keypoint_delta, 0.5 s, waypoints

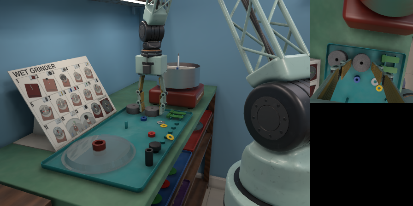R -16 367 1057, 0 100 0, 93 0 -36, 84. Base. Camera 408, 0 31 95, 100 0 0

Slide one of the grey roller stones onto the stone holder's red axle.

R499500500513500494488500506 B500500500
